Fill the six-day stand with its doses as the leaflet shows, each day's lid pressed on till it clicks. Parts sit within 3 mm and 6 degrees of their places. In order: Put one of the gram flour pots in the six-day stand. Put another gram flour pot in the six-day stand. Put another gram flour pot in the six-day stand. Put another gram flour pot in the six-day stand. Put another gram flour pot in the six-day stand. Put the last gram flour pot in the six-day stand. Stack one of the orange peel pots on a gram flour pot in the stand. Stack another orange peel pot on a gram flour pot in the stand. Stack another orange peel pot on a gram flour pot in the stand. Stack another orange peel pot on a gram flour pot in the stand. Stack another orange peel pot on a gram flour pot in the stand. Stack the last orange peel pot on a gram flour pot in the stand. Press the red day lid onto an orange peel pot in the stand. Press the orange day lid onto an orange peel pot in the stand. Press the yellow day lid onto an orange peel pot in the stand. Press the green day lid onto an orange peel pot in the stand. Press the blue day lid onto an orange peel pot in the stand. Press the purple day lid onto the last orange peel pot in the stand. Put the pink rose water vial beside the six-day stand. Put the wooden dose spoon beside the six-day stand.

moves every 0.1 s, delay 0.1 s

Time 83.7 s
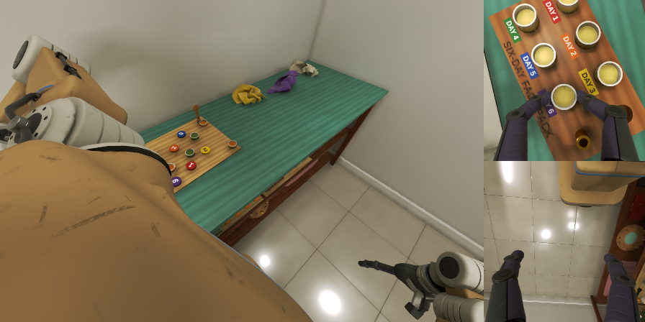C552 R607655258500600500433500575126t500426646i500574647e566604205 L340637321468593483453500588034t500525646i500474646e407539339 E548551

hold
L500500498500502500500t500492498i500511497
L500499498500503500500t500497499i500504499
L500499498500503500500t500501500i500499500
L500498499501503500500t500503500i500497500
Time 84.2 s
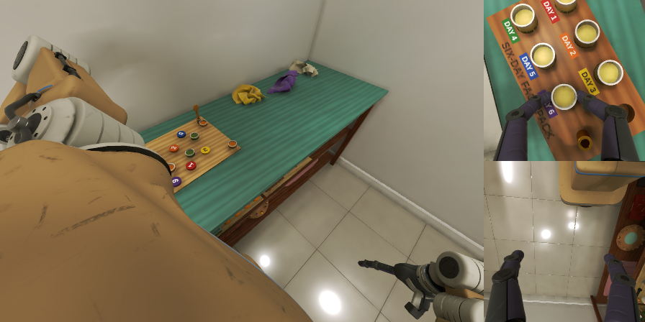C552 R607655258500600500433500575126t500426646i500574647e566604205 L339637321467593484455500589035t500526646i500474646e407539339 E548551

L500497499501503500500t500505500i500495500
L500493499t500513500i500488500
L502482500500498500500t500510500i500490500
L506473503500496500500
L518472515500502500500i500498500
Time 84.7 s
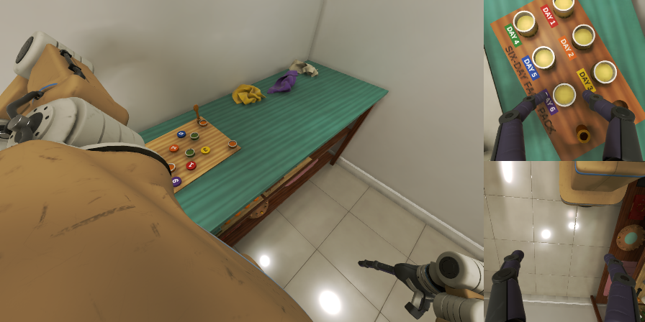C552 R607655258500600500433500575126t500426646i500574647e566604205 L340633322467593485456499590058t500538646i500463646e409538340 E548551

L531476526499509500500
L539480532499512501500
L541484534499513501500
L540486534499514501500
L540487534500514500500e542484511
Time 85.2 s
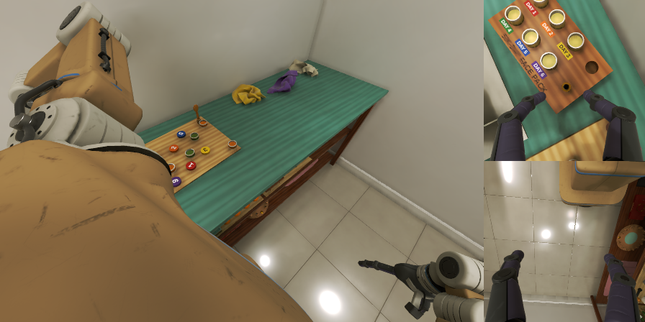C552 R607656258500600500433500575126t500426646i500574647e566604205 L358622337463592490473500596060t500539646i500462646e428529351 E548551

L540487534500513500500
L540487534500513501500
L541488535500514501500
L540490535500514501500
L540491535500514501500
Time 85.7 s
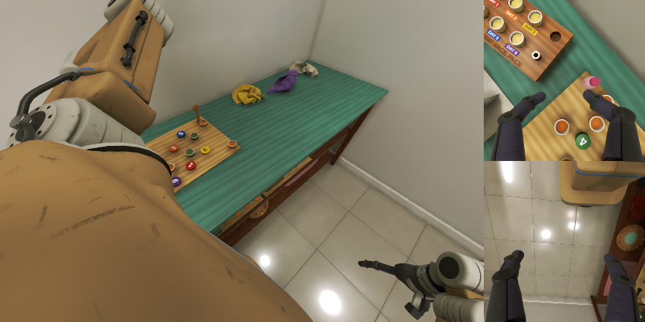C552 R606655258500600500433500575126t500426646i500574647e565604205 L379616356460591500498499600060t500539646i500462646e452522355 E548551

L541492536500514501500
L540493536500514501500e535495494
L539494536500514501500e530496493
L540493537501514501500e529498492
L539494536501514501500e526500492
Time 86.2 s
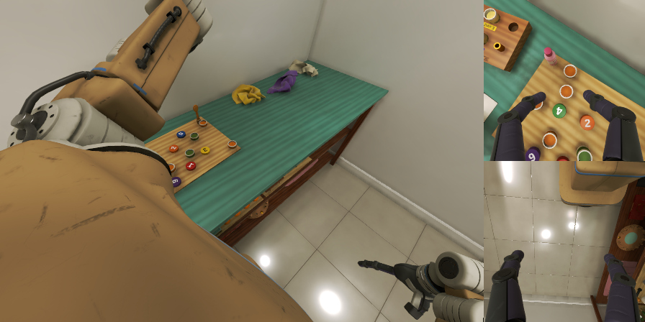C552 R606656258500600500433500575126t500426646i500574647e565604205 L401613376459590510524500597060t500539646i500462646e472519352 E548551

L540494537501514501500e524501492
L539495536501514501500e520502493
L539496536501514501500
L539496537501514501500
L540496537501514501500
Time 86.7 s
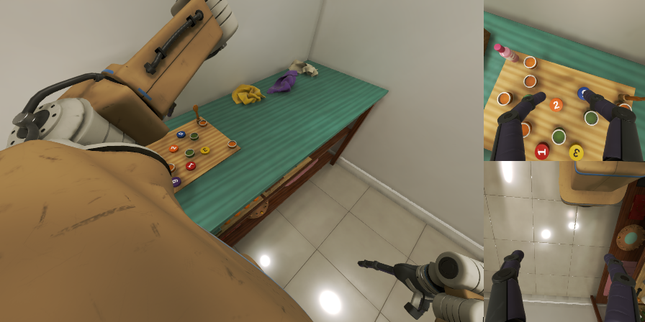C552 R606656258500600500433500575126t500426646i500574647e565604205 L422611397461589522548500588060t500539646i500462646e484520348 E548551

L539496537501514501500
L539498537501515501500
L537500536502514500500
L537505536502514500500
L534513534502513500500
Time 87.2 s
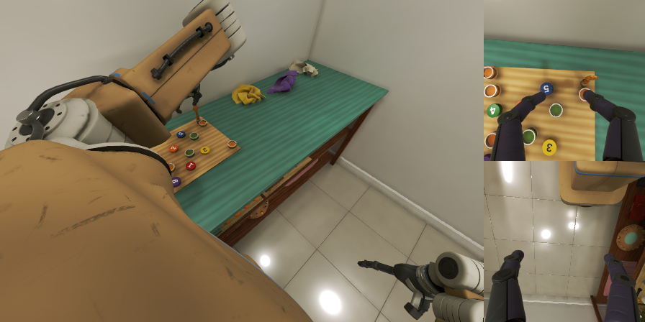C552 R606656258500600500433500575126t500426646i500574647e565604205 L443611418466588532569500572060t500539646i500462646e488524347 E548551

L521529521501508500500
L509544508501504500500
L501545500
L499535498
L499520497
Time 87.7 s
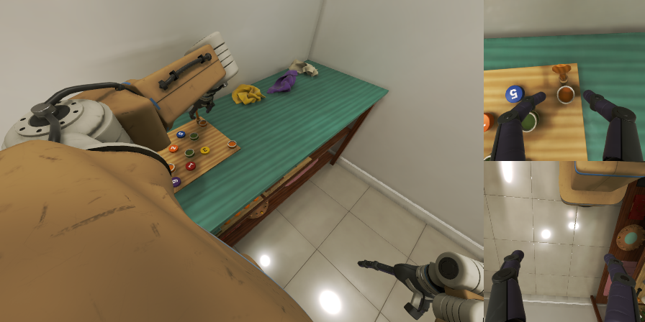C552 R606656258500600500433500575126t500426646i500574647e565604204 L451630426469588536576501565060t500539646i500462646e484540350 E548551

hold
hold
hold
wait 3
L499497498
hold
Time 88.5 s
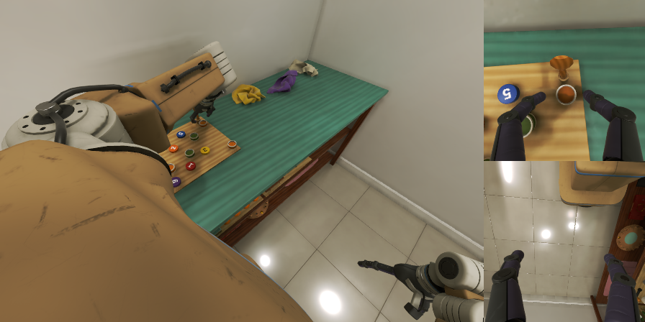C552 R606656258500600500433500575126t500426646i500574647e565604204 L451633426469588537576500565060t500539646i500462646e483544351 E548551

hold
L500498498
hold
L500503499t500495500i500505500
L501512501
L501518501t500495500i500505500
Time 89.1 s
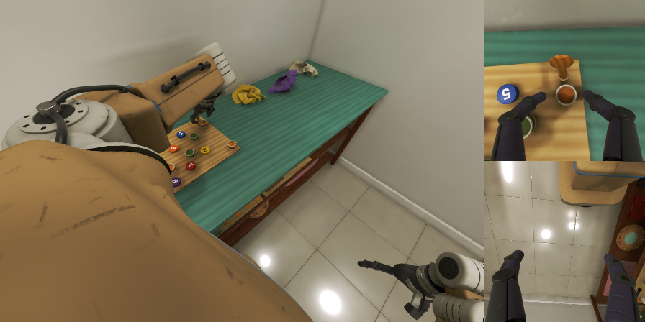C552 R606656258500600500433500575126t500426646i500574647e565604205 L451635426469588537576500565055t500536646i500464646e482545351 E548551

L500520500t500495500i500505500
L500515499t500495500i500505500
L500506498t500495500i500505500
Lt500495500i500505500
Lt500495500i500505500
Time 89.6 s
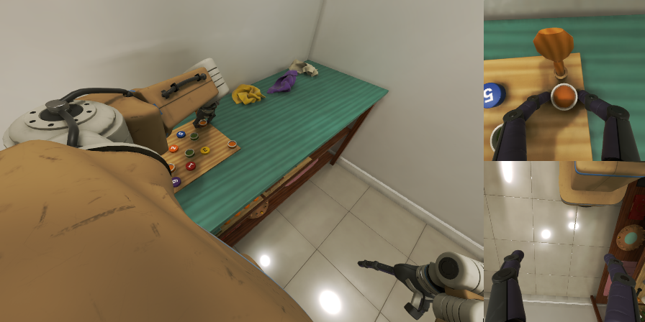C552 R606656258500600500433500575126t500426646i500574647e565604204 L451643427469588537576500565040t500529646i500471646e478552351 E548551

Lt500495500i500505500
Lt500498499i500504499
Lt500495498i500509497
Lt500491497i500515496
Lt500490497i500514496
L500489498t500490497i500514496
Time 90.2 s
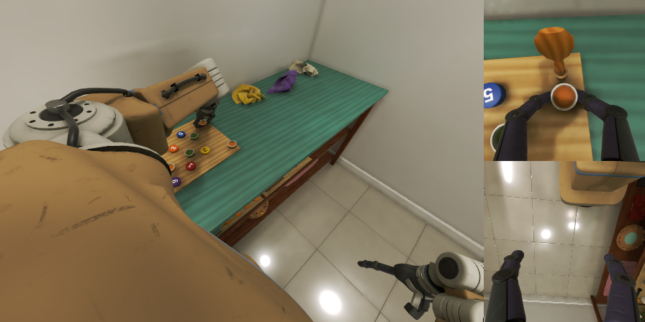C552 R606656258500600500433500575126t500426646i500574647e565604204 L451643427469588537576500565035t500526646i500474646e478552351 E548551

L500474498
L500459498
L500449498
L499445497
L496444495500499500500
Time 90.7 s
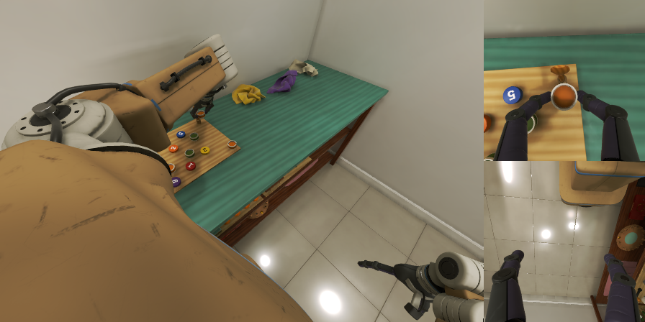C552 R606656258500600500433500575126t500426646i500574647e565604204 L451625427469588537576499564034t500526646i500474646e483541350 E548551

L486454486500497500500
L472474474499495500500
L462488466499493501500
L458493463499492501500
L460496463500492500500e497492500
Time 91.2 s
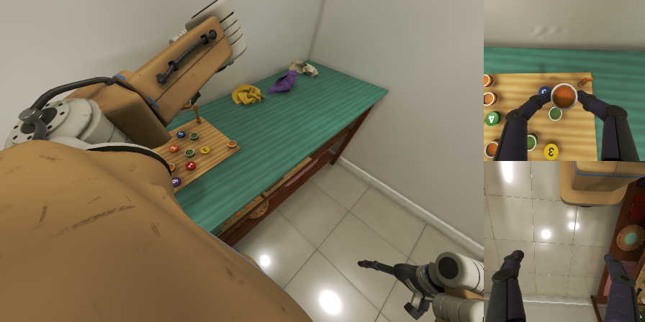C552 R606656258500600500433500575126t500426646i500574647e565604205 L438610416467588535571499570034t500526646i500474646e488526347 E548551

L459498463500492500500
L458499462499492501500
L458499463499492501500
L459500464500493500500
L458500463500493500500
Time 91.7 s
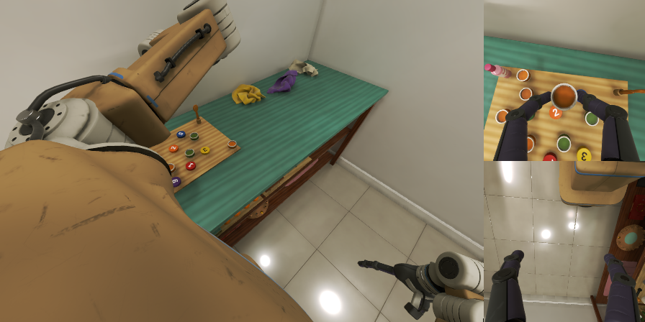C552 R606656258500600500433500575126t500426646i500574647e565604205 L416609397462588529561500580034t500526646i500474646e485524348 E548551

L458500463500492500500e479498508
L458500463499492500500
L458501463499492500500
L459501464500492501500
L459501465500493501500
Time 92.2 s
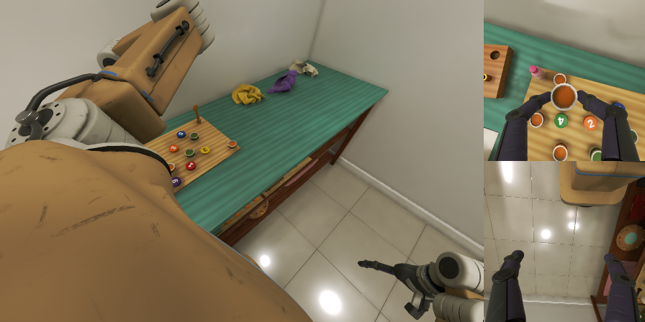C552 R606655258500600500433500575126t500426646i500574647e565604205 L394611378459588524549500587034t500526646i500474646e472524353 E548551

L459501465500493500500
L458502464500493500500
L458502464500493500500e458502501
L458502464500492500500e459504499
L458502464500492500500e456506496
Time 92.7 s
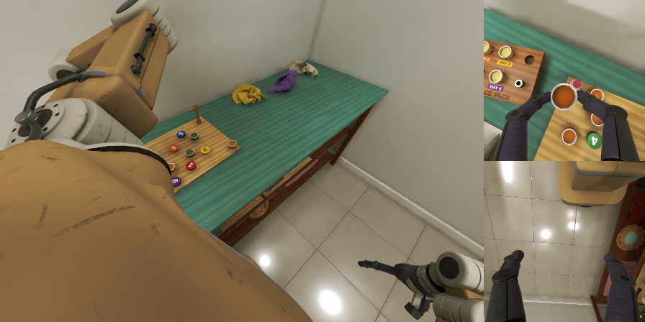C552 R606655258500600500433500575126t500426646i500574647e565604205 L371612359456588518537500593034t500526646i500474646e453526356 E548551

L458503465500493501500e459508494
L458503464500493501500
L457503464500493501500
L458504465501493500500
L459504465501492500500
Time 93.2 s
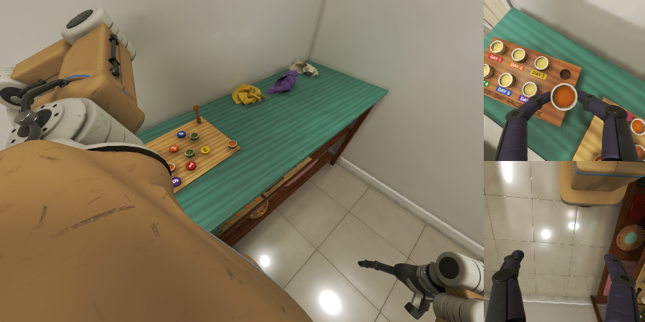C552 R606656258500600500433500575126t500426646i500574647e565604205 L348615341454588511524500597034t500526646i500474646e429531352 E548551

L459503465500492501500
L458504465500493501500
L458504466500493500500
L458505465501493500500
L458505466501493501500
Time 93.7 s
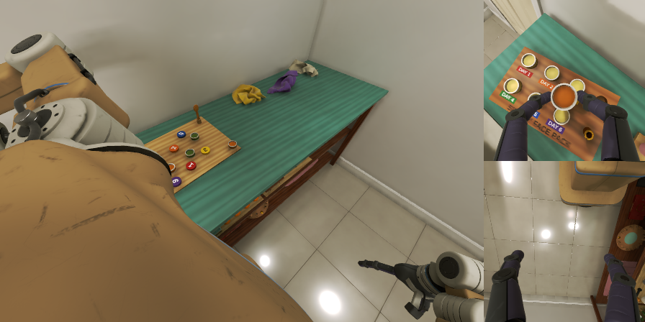C552 R607656258500600500433500575126t500426646i500574647e566604205 L326619323453588505510500599034t500526646i500474646e408537340 E548551

L458505466500493501500
L457506466500493501500
L461508469501494501500
L470510476501495501500
L480509484
